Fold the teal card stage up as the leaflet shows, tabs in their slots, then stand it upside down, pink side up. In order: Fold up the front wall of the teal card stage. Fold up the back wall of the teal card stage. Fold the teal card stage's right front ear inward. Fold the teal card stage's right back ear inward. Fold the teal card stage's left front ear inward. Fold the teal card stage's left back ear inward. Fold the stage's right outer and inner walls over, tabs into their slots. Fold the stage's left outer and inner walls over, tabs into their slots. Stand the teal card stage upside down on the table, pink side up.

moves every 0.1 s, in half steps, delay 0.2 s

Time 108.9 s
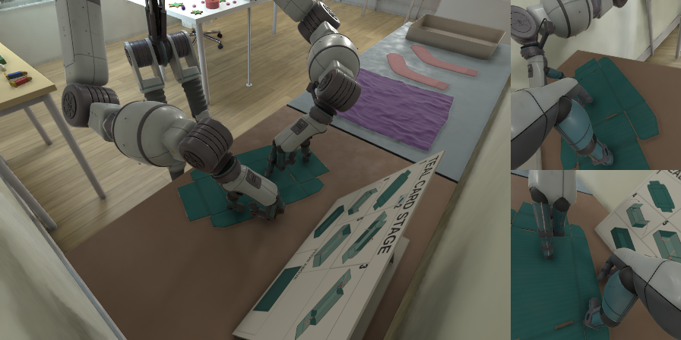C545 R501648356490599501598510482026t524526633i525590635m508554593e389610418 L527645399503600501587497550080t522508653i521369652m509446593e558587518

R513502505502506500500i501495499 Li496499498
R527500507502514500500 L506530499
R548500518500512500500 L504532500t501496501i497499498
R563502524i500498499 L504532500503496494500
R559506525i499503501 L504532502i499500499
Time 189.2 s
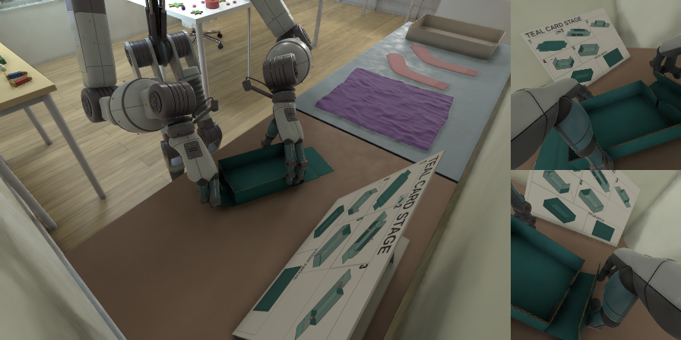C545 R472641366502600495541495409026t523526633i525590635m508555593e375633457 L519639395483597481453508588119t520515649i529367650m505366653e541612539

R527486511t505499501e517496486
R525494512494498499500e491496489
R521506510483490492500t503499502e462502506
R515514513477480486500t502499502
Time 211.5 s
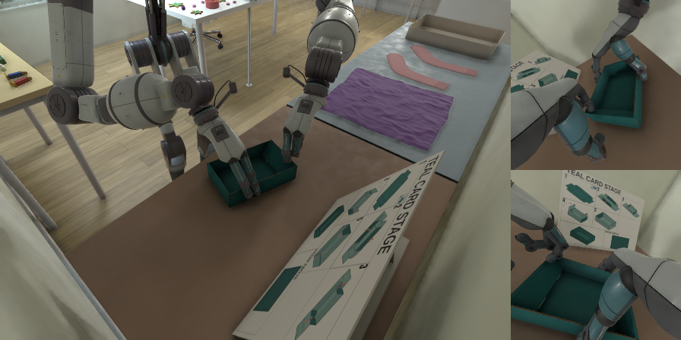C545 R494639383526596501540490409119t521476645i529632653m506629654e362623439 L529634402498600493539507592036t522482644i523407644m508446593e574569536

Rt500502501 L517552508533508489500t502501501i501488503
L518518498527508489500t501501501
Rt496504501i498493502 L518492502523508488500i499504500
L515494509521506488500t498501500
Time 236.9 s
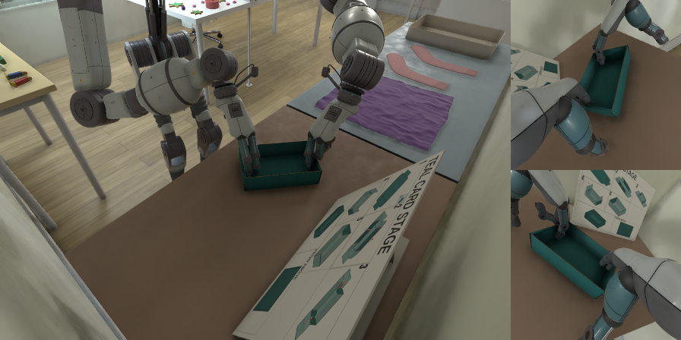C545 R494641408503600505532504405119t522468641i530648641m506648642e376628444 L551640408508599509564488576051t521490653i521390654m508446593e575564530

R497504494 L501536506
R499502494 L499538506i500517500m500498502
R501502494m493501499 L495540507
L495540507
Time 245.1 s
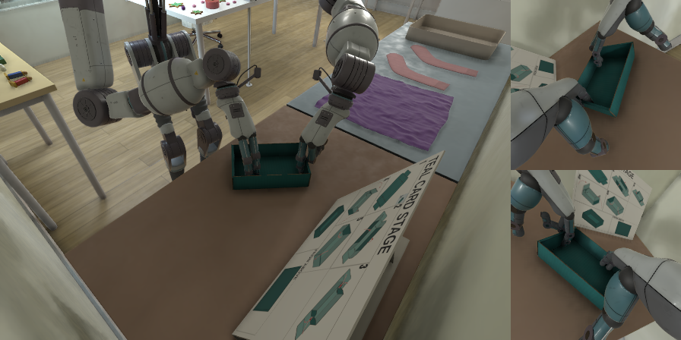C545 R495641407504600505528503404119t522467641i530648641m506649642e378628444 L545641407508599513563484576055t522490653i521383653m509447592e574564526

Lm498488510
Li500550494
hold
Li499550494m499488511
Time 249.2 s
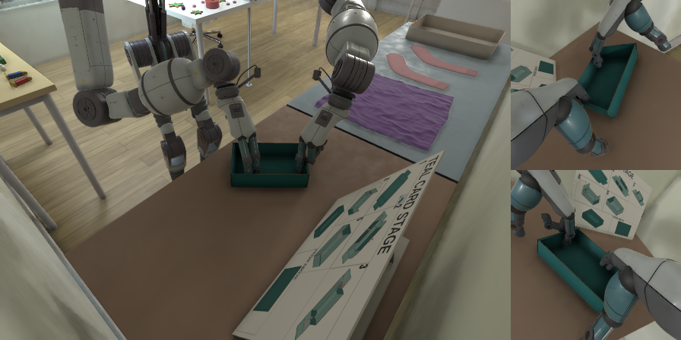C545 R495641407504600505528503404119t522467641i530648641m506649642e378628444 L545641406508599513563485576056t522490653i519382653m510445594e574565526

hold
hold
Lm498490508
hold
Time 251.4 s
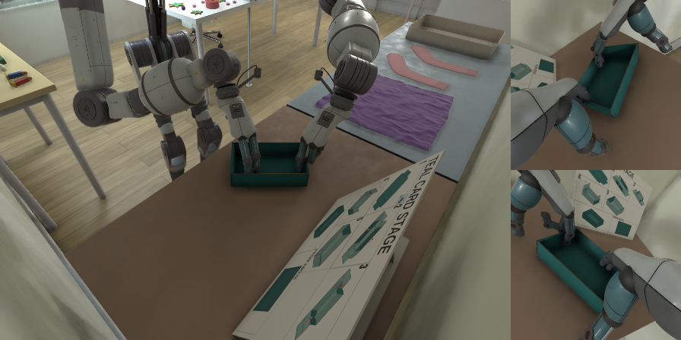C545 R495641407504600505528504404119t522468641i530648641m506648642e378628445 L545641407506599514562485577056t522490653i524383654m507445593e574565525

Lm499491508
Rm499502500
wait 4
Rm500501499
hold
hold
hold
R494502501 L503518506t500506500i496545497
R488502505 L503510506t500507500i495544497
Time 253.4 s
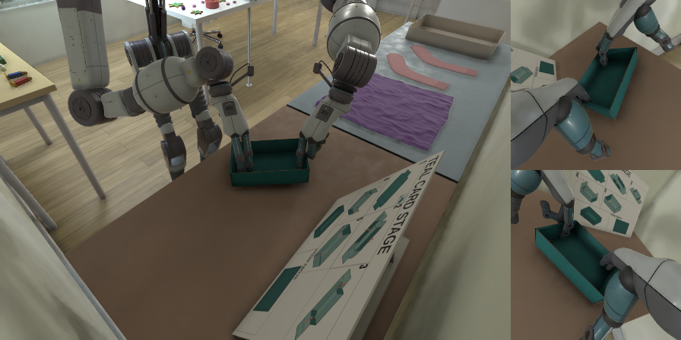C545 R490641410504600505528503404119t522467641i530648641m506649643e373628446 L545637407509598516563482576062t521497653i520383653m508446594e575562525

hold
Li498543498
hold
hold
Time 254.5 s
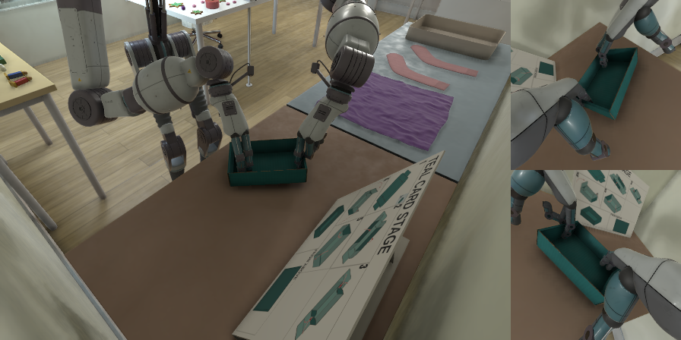C545 R490641410504600505528504404119t522467641i530648641m506649643e373628446 L543637407509598516562482576062t521497653i520383654m508445593e574562525

L500518502
L500524502
L498526502m499493508e498494484
L498524502
hold
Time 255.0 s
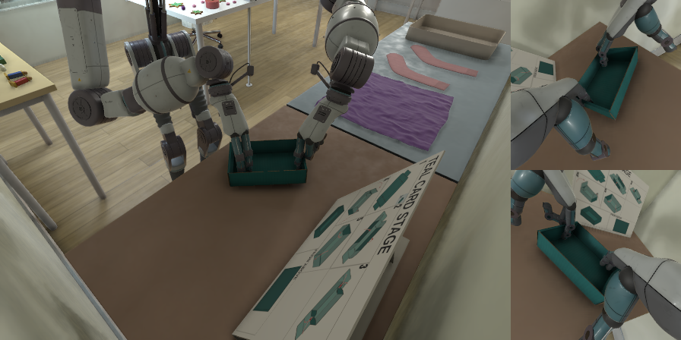C545 R490641410504600505528504404119t522467641i530648641m506649643e373628446 L543638407509598516562482576062t521497653i521383654m508445593e574563525

L500514504
Lm498492507
hold
Lt500503500i499541499
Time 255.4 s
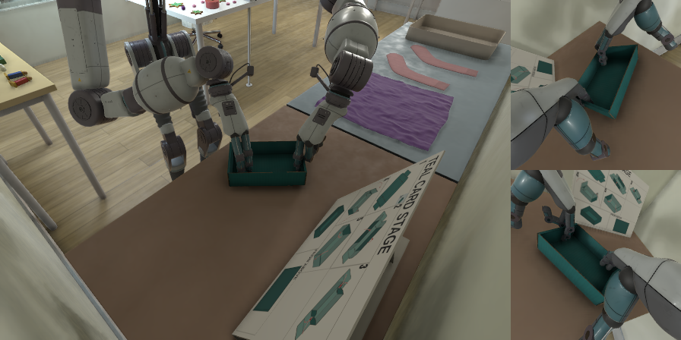C545 R490641410504600505528504404119t522467641i530648641m506649643e373629446 L543639407509598516562482576062t521497653i521383654m509446593e574563524

Lt500507500i497537500
Lt500509500i496534503m498492507
Lt500509500i494528504
Lt500510499i493523503
Li492519501
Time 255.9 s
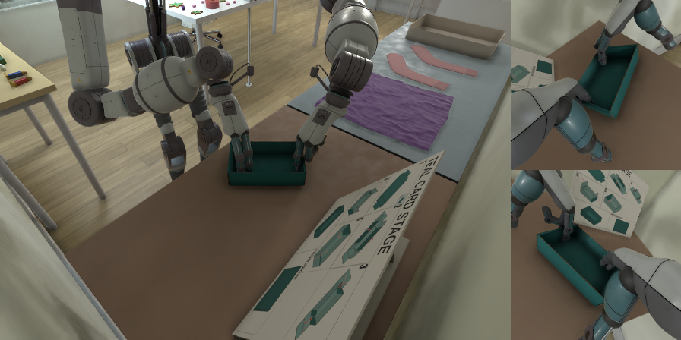C545 R490641410504600505528504404119t522467641i530648641m506649643e373629446 L543640407509598517562481576071t521506654i522382656m508445593e574563524

Li494506500
Li493496498m499498501
Li493490497m500500501
Li493485496m500501500
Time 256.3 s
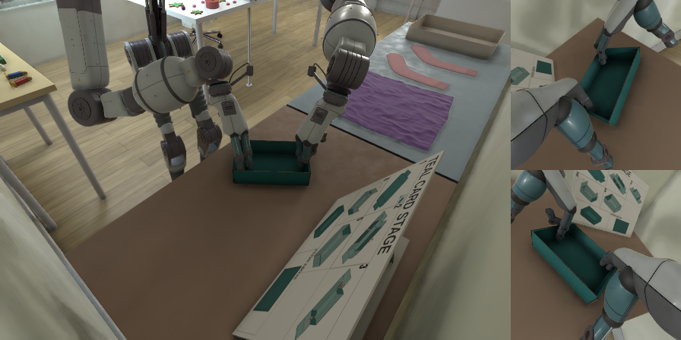C545 R489641410504600505528504404119t522467641i530648641m506648643e373629446 L543639407513598516562479576075t521513652i520397658m507439598e574562524

Li494481495m500503500
Li501482496m499503499
Li504488497m499503499
Li505494499m499502500
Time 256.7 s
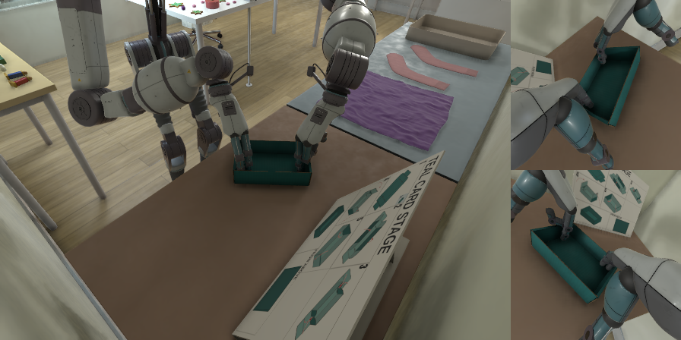C545 R489641410504600505528504404119t522467641i530648641m506648643e373629446 L543639407514598516562478576083t521513652i518380655m507440597e574562523

hold
Lm501501501
Lm501501501
Rm498500499 Li499500500m502501500
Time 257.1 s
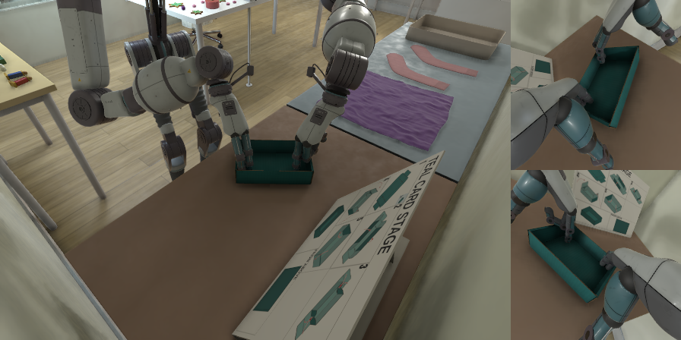C545 R490641410504600505529504404119t522467641i530648641m507648643e373629446 L544639407515597517562478575086t521514652i523370653m506443595e574562523

Lm502502500
Li499500500m502502499
Lm502502499
Rm497500500
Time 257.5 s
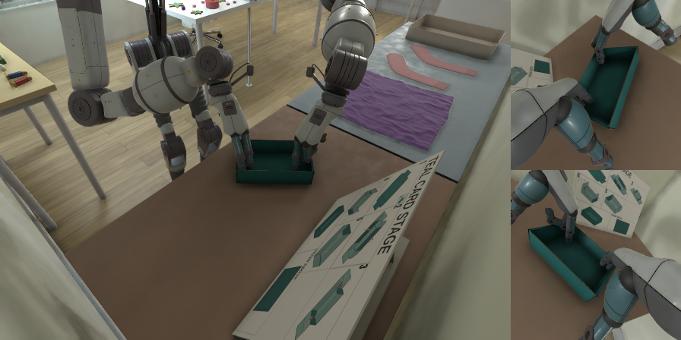C545 R490641410504600505529503404119t522467641i530648641m507649642e373629446 L543639407515597517562477575085t521514652i522370653m508445594e574562523

hold
Rm496499501
hold
Rm495499501
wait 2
Rm495499500 Lm500500499
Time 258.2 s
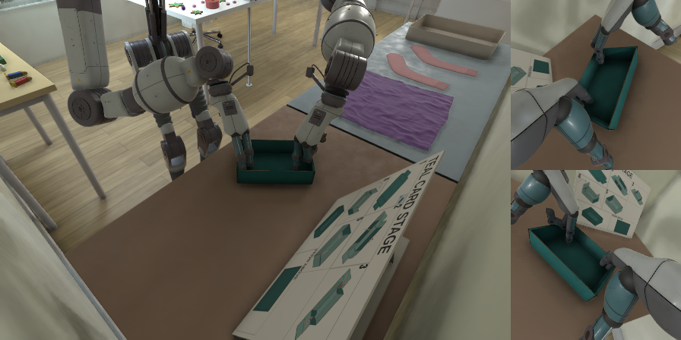C545 R490641410504600505530503405119t522467641i530648641m507649642e373628446 L543640407515597517562477575085t521514652i522370653m510446593e574562523

hold
hold
Rm495499500
Lm499501500
hold
Rm495499500 Lm499501501
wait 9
Lm501500500
hold
hold
hold
hold
hold
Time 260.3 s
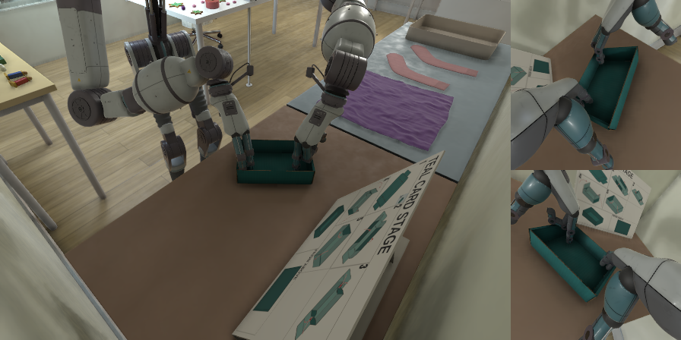C545 R490641410504600505531504405119t522467641i530648641m506648642e373628446 L543640407515597517562477575085t521514652i522370653m508446593e574562523

hold
hold
Lm499501501
hold
hold
hold
Rm495500500
L502508504m501500500
L502506504
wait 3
R502488500 L502484502
R506474501e517496492 L502462502
R512460499500506498500m498500500 L502438500500496504500
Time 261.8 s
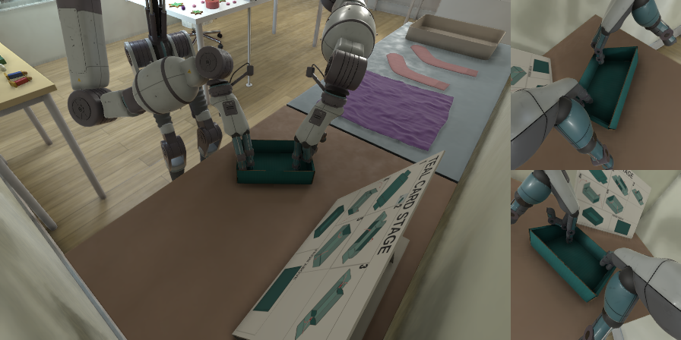C545 R490641410504600505530504405119t522468641i530648641m505649642e373628446 L543639407515597518562476575085t521514652i522370653m509446593e574562523

R512458497498508496500m503500500 L500432500501492506500
R513462493497510494500m504500500 L502444500499484512500
R517470490495512492500m504500500 L508458499498478516500
R521482484495514490500 L512476501496474522500
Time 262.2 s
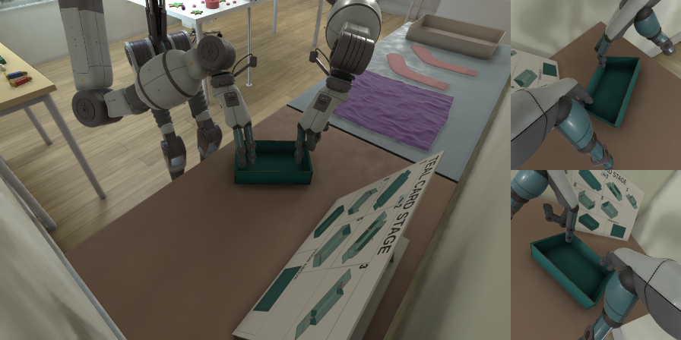C545 R492633410506600504526502404119t522468641i530648641m503648642e377628444 L543627407512598518560478577085t521514652i522370653m509446593e576558524

R522490480493516489500 L514482499494472525500
R522494478493518489500 L514488501496472524500e507504533
R522496478493520487500 L512486501496472522500
R524498478493520487500e519504510 L512486501494470523500
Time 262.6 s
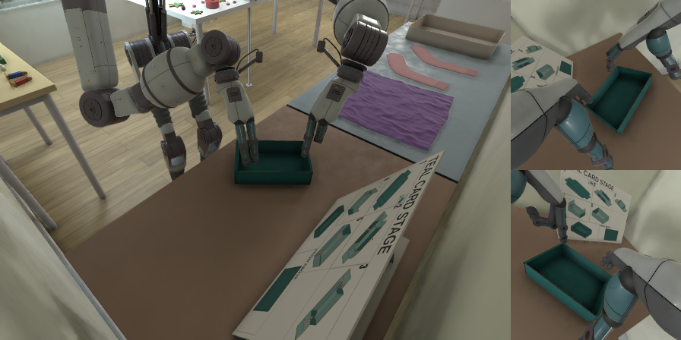C545 R497629406513599499516497401119t522468641i530648641m506648642e382628446 L545622407494598516547489588085t521514652i522370653m509446593e577558530

R524498480493520487500e519502508 L512488501494470525500
R520498482493516489500e517502508 L510492501496476520500
R515500487495512492500 L508494501497482514500
R507500491498506496500 L502498500499490508500
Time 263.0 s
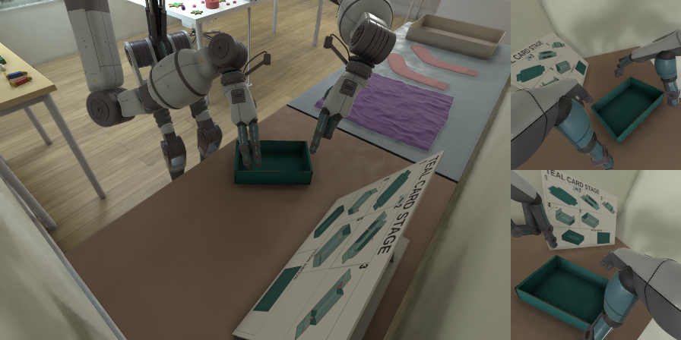C545 R502628401522597492502492400119t522468641i530648641m506648642e386629448 L546619407475596510529498596085t521514652i522370653m509446593e578559537

R502500496498502498500
L500500500
hold
hold
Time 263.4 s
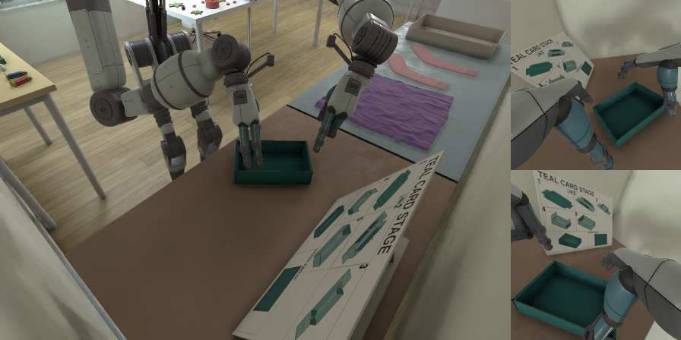C545 R503628400524597490497490401119t522468641i530648641m506648642e388630449 L547618407470595507523500597085t521514652i522370653m509446593e578560539

hold
R500500502 L500500498
L500498498
hold
hold
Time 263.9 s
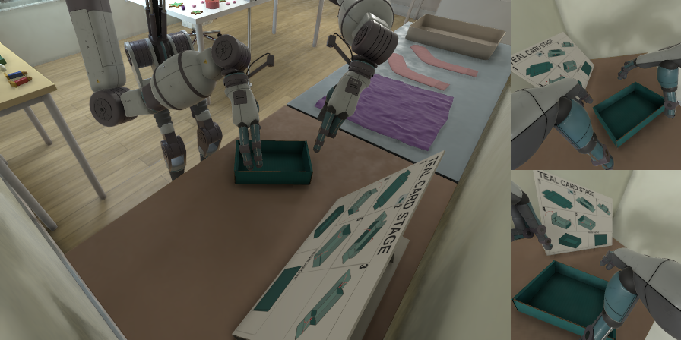C545 R503628400524597489498490401119t522468641i530648641m506648642e388630449 L547618407470595507523500597085t521514652i522370653m509446593e578560539

hold
R494524499t500504502i500498502m500497503
R490548497t500507504i500494505m500493505
R490556497t500510506i500491507m500490507
R496542498t500509505i500490507m500489507e481504508
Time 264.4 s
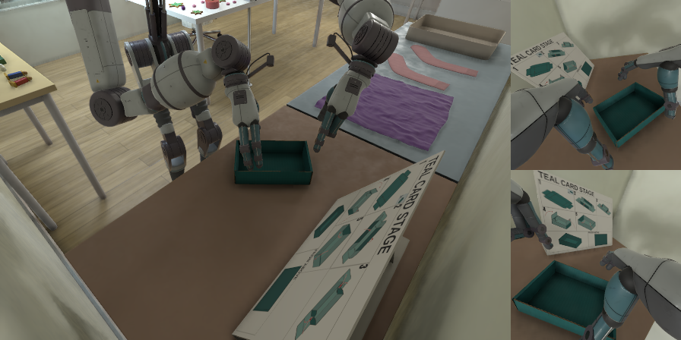C545 R503629400524596489498490401119t522468641i530647642m506648643e387630449 L547618407470595507523500597085t521514652i522370653m509446593e578560539

R500526500i500489507m500489507e488500503
R500514500t500504502i500489506m500494503
Rt500498499i500498500m500495502
Rt500497498i500495502m500499500
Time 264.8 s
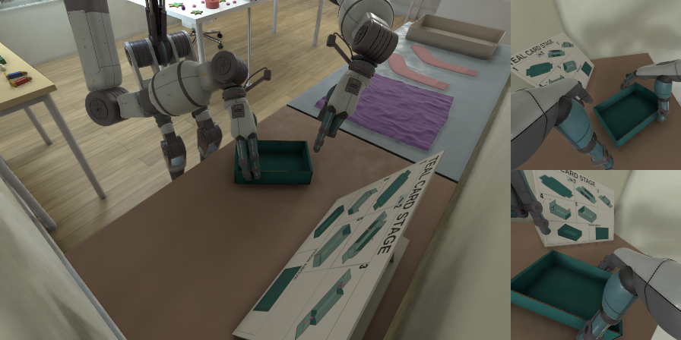C545 R502639399524597490498490401119t521479648i530637650m506635652e383631452 L547618407470595507523500597085t521514652i522370653m509446593e578560539

Rt500504500i499492502m500497500
Rt500511503i499487504m500495500
Rt500512504
Rt500512504i500486505m500494502
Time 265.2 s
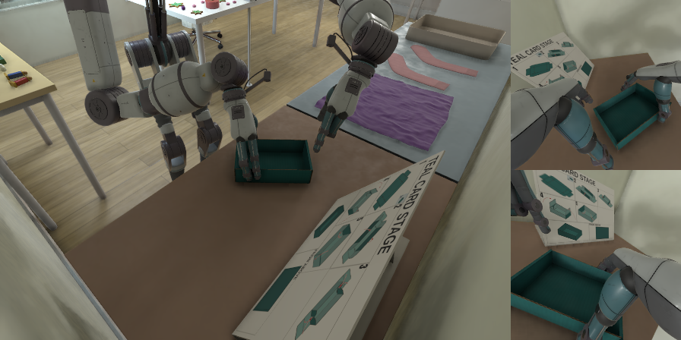C545 R502639399524597489498490401119t521478646i530632653m506631654e383631452 L547618407470595507523500597085t521514652i522370653m509446593e578560539

Rt499513503m500493502
Ri500483505
hold
hold
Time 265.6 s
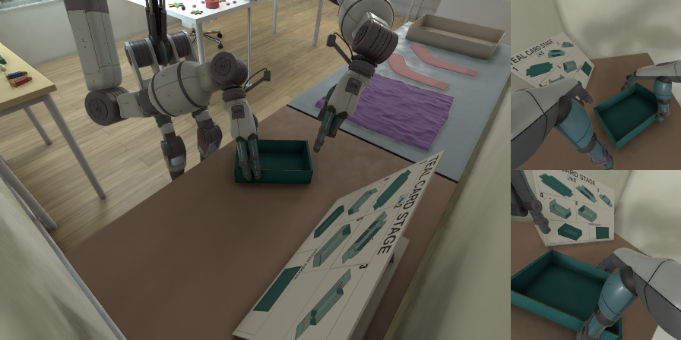C545 R502639399524597490498490401119t523482649i530633652m506630654e383631452 L547618407470595507523500597085t521514652i522370653m509446593e578560539

R500506500
R500510500
Rt497510502i499482505
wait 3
R500510500
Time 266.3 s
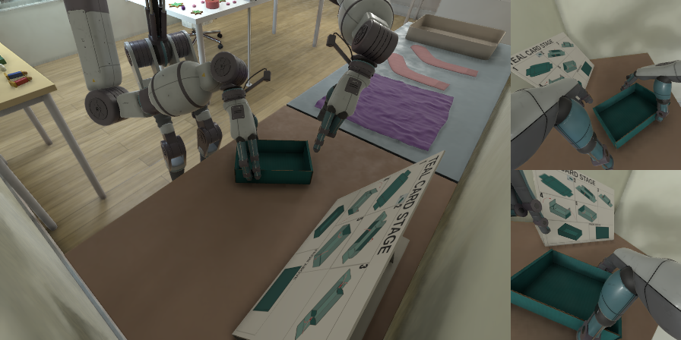C545 R502639399524597490498490400119t523482649i531633652m506630654e383631452 L547618407470595507523500597085t521514652i522370653m509446593e578560539

Lt500504499i501495498m499498505
Lt500514494i503489495m498485526
Lt500523487i506476485m497445546
Lt499524482i506475482m498412534
Lt500516486i505482483m499419511
Lt500508491i503491490m500454494
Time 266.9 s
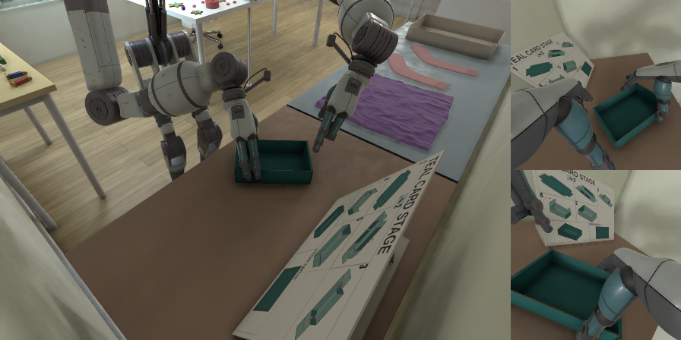C545 R502639399524597490498490400119t523482649i531633652m506630654e383631452 L547618407470595507523500597113t522527646i525359648m507428624e578560539

Lt500503496i501496495m500480493
Lm500490495
R500506500t496510501 Lt500498500i500502502m500498501
R500490500500500498500 L502494498499498508500t500495503i500505504m500504504
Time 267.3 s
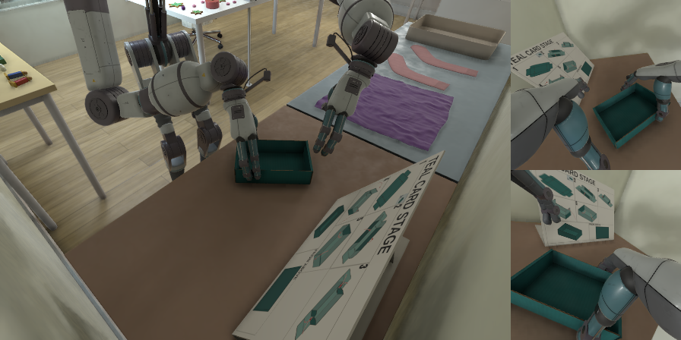C545 R502639399524597490498490400119t523482649i531633652m506630654e383631452 L547618407470595507523500597119t521544631i530341631m506346635e578560539

R498468500499500494500 L502486496500494518500t500495504i500505505m500505505
R496448498499498486500e489498493 L502478498500492526500t500495505i500504504m500504504
R492440497498498480500e477498494 L500474498499490532500t500496505i500504504
R489446493499496472500t499509502i499482505m500492501e462500504 L500474498499490536500t500497502i500502501m500502501
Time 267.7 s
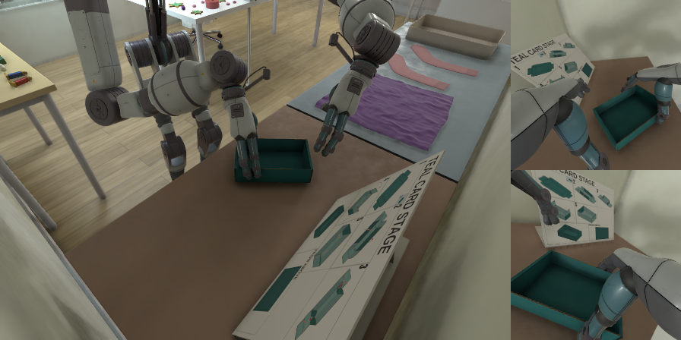C545 R502636399526596490497491400119t521482649i530633652m506630654e383631452 L547617406464593507521501598119t521540633i530345635m506346637e578561540

R489450493499496466500e453502513 L500472496500488538500t501500500i500501501m500501500
R489456493501496464500 L500472496502488538500t500499501i500501500m500501500
R491458491501496464500 L500474498502488538500t500494503i500505502m500503501
R493460491501494464500 L498474498500490538500t500500502i500499500m500499500
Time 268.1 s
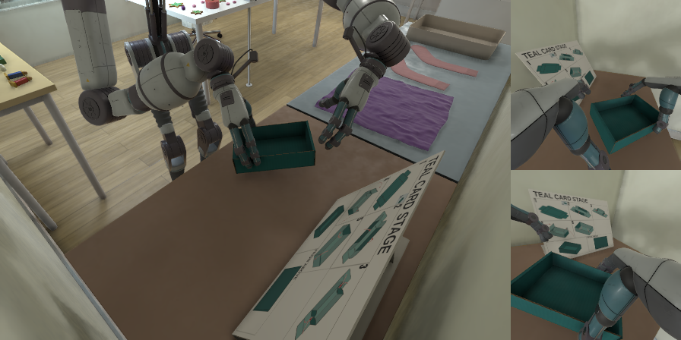C545 R501624398543590490498490400119t520481648i530631653m506629655e376631452 L546610406443582503514506599119t521537637i530348637m506348639e577564541

R495462492501494464500 L498476498500490538500t500498501i500501501m500501500
R495466492503496464500t501510502 L496476496500490538500t500495503i500503502m500502501
R497466492503496464500e458500522 L498474496502488538500t500502499i500499500m500499500e491522509
R497472490503496464500e458500520 L496476498502488538500t500502499i500499500m500499500e491522511
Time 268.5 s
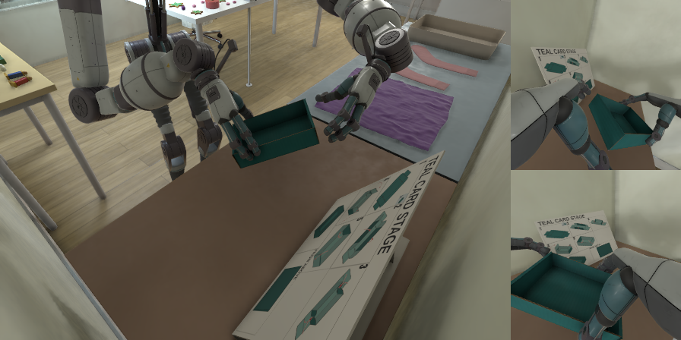C545 R500616397564577493500491400119t520481649i530631653m506629655e367632456 L545604405423564498504508600119t522534639i530349638m506349640e575570543

R497474490503496464500e462500524 L496474498500488538500t500505498i500498499m500498499
R499476492503496464500e469504529 L494478499500490538500
R501476494503496464500e475504531 L496476496499490536500
R503480494503496464500e481504530 L496476498501488536500i500499500
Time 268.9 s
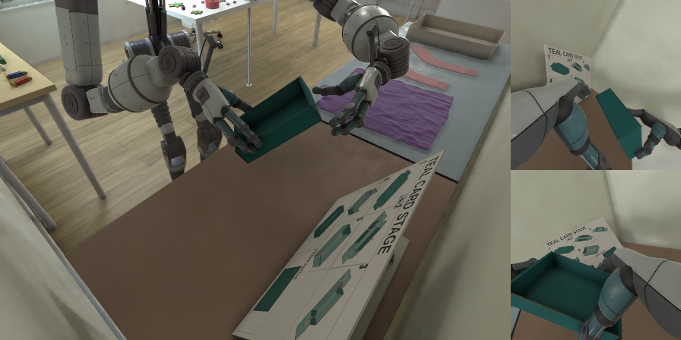C545 R500608395581558497501493400119t521481649i530631653m506629655e359632460 L543597404410542491494508600119t521535639i530350639m506349640e573574545

R505484491503496464500e485506532 L494476499502488538500
R505484493505496463500e493506531 L492476499500490538500e473546515
R505486493505496463500e497506532 L487476495499490536500e463558512
R507488493505496463500e503506530 L475478492499490532500e459560510
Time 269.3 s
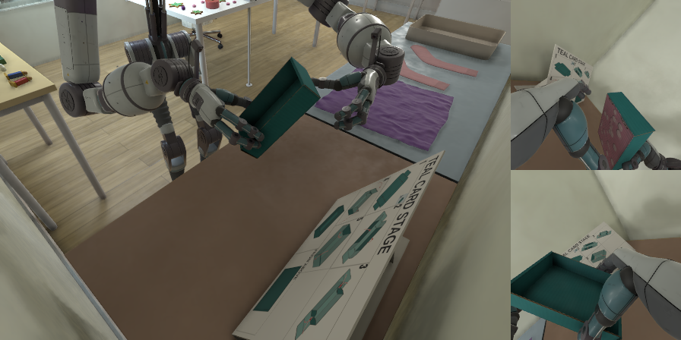C545 R502603394593536501503495400119t521481649i530631653m506629655e354632465 L542591403403518484484504599119t521537639i530348639m506348639e570580548

R509492493505496463500e507508527 L459482490500492526500e461554508
R509496493507496463500 L434488486500496516500
R509498493507496465500 L422490481499498508500
R508498495505496469500 L424490481
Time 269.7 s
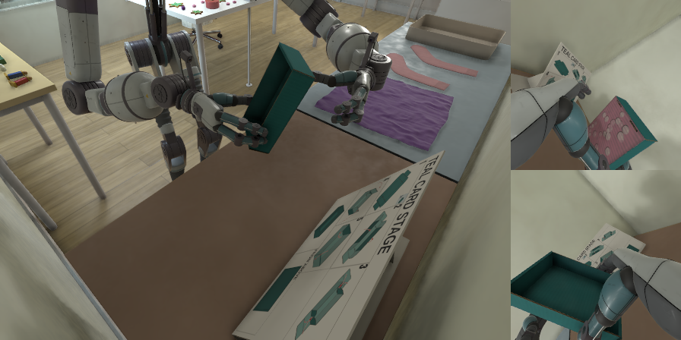C545 R503599393599512505506497400119t521481649i530631653m506629655e354633470 L537585402403496478478500597119t521537639i530348639m506348639e562591550

R506500497504498478500 L440496486
R504500500503500486500 L467498493
hold
L500500502
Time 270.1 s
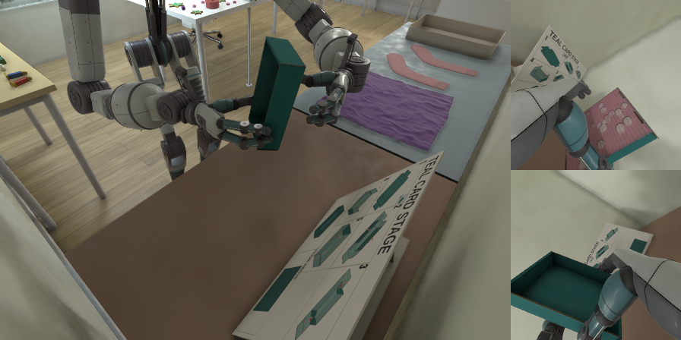C545 R505598392599490508508499400119t521481649i530631653m506629655e357635473 L523583398403493477477500597119t522537639i530348639m506348639e559596549

hold
L496500498t500498501i500503502m500501501
L481500494500500502500t500494503i500506505m500505504
L467498491t500490506i500509507m500508507
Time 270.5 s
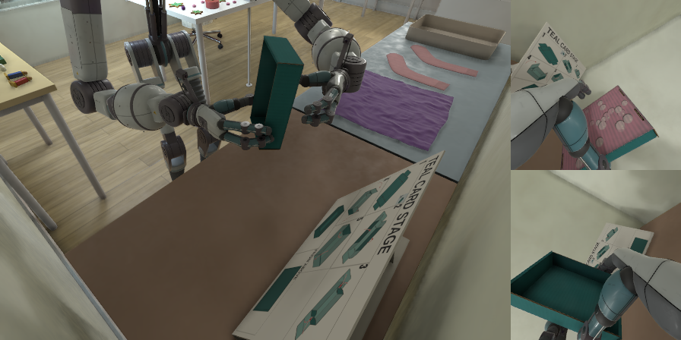C545 R505598392599488508508499400119t521481649i530631653m506629655e358635475 L521583398403493477477500597119t522537639i530348639m506348639e559596549

L463498491500502502500t500489507i500511508m500510508
L471498493t500493504i500511507m500510507
L485500495500500502500t500496502i500511507m500511507e500500496
Lt500497501i500507504m500511506
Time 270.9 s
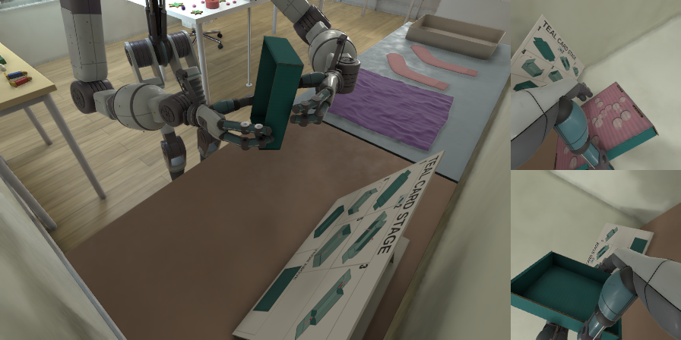C545 R505598392599488508508500400119t521481649i530631653m506629655e358635475 L516583396403492477477500597119t521527644i530358646m506356646e557597547

Lt500495503i500500499m500505503
R502500498 Lt500493504i500500498m500505501
Lt500498501i499509504m500502501
Lt500499499i499513505m500504501
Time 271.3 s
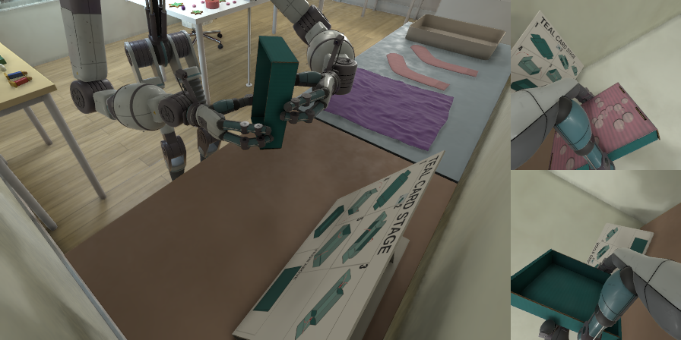C545 R505598392599487508508499400119t521481649i530631653m506629655e358635475 L515582396403491477477500597119t521522647i530364651m506368654e557597547

Li500513505m500505501
Lt500497499
Lt500495501
R502500498 Lm500503500
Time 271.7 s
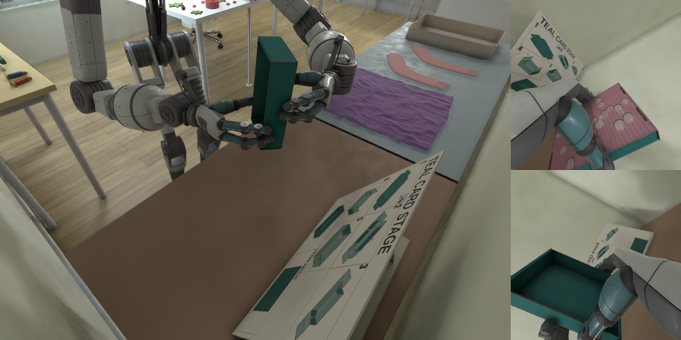C545 R505598392599487508508499400119t521481649i530631653m506629655e358635475 L515582395403491477477500597119t521521647i530366652m506369654e557597547

L496502502t500494502i499511504
Li499512504m500504501
Rt500507502i499487504m500495501 Lt500493502i499513504
Rt500502500i500496501m500498500
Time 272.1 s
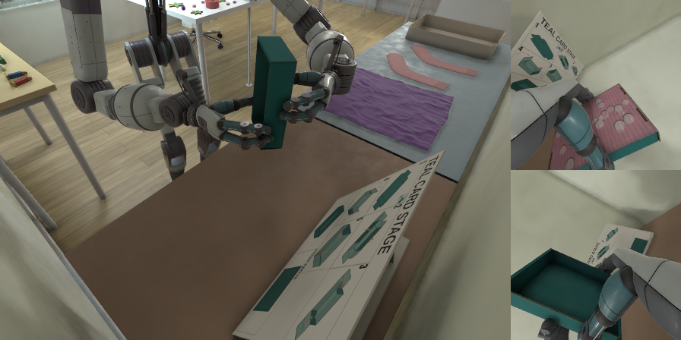C545 R505598392599487508508499400119t521481649i530631653m506629655e358635475 L515582396403491476476500597119t521520647i531366652m506370654e557597547

Rt500500499i501500500m500501500 Lt500491502i499514504m500505500
Rt500501500i500501500
Rt500501500i500504498 Lt500490503i498515505m500506501
Rt501500500i500504498m500502499
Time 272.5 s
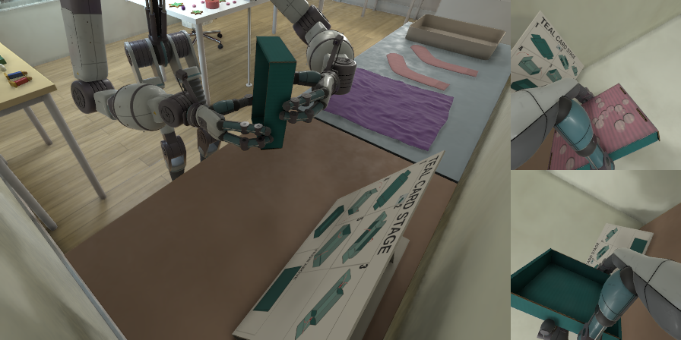C545 R505598392599487507507499400119t521478647i531632653m506629655e358635475 L514582396403491476476500597119t522519648i531367652m506369654e557597547

Rt500498498i500503498m500504498
Rt501494496i500507495m500509495
Rt502490494i500509494m500511493
Rt502488493i499511492m500514491
